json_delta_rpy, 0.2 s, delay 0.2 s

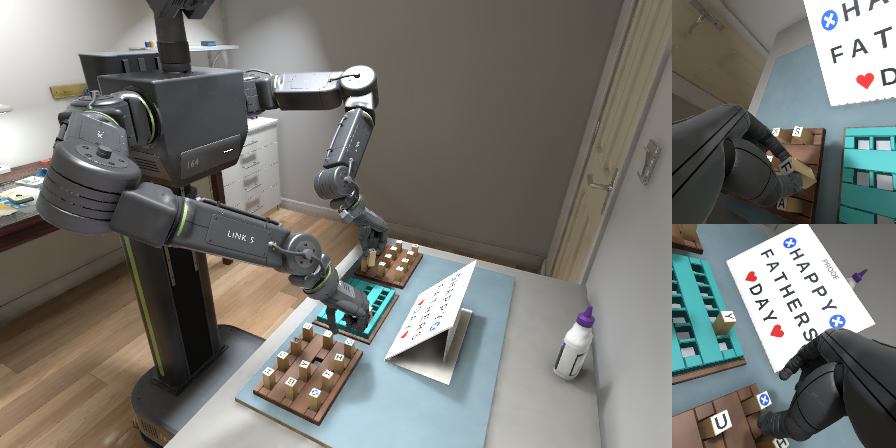R 559 -146 86, -1 0 -100, 83 56 -1, 22, tips 13 15 104, 13 64 105, 5 36 62, -8 33 55, -18 33 50. L 502 101 108, -2 -2 -100, -74 -67 3, 4, tips 12 -29 104, 13 -52 104, 5 -38 53, -8 -36 47, -18 -35 43. Base. Camera 791 -657 588, -41 79 -45, 89 46 1

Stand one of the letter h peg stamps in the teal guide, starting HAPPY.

{"right": {"position": {"x": 0.5, "y": -11.7, "z": -5.7}, "rotation": {"roll": 0.2, "pitch": -0.3, "yaw": -6.5}}, "left": {"position": {"x": 4.3, "y": -19.4, "z": -2.4}, "rotation": {"roll": -0.2, "pitch": -0.2, "yaw": 21.1}, "grip": 0.00}}
